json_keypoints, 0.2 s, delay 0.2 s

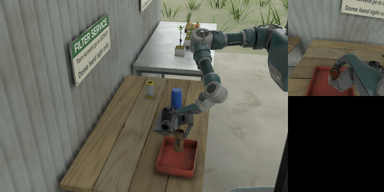R 539 189 136, 25 40 -88, 84 -55 -1, 30, tips 15 22 124, 24 67 125, 6 67 125, -10 43 56, -22 42 51. Camera 699 1223 898, -2 -87 -49, -100 3 -2
{"arm": {"points": [508.2, 140.4, 241.7, 517.7, 202.4, 136.3, 559.8, 175.0, 136.0], "thumb": [15.1, 21.6, 124.3], "index": [24.3, 66.7, 125.2], "middle": [5.8, 67.0, 125.1], "ring": [-10.1, 42.7, 55.8], "little": [-21.8, 41.8, 51.2]}}

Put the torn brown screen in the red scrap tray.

{"arm": {"points": [507.7, 140.2, 193.6, 523.6, 198.5, 88.4, 553.4, 179.0, 88.1], "thumb": [16.1, 35.6, 121.3], "index": [23.3, 60.6, 124.2], "middle": [6.6, 60.0, 123.1], "ring": [-10.1, 42.6, 55.9], "little": [-21.1, 41.0, 51.8]}}
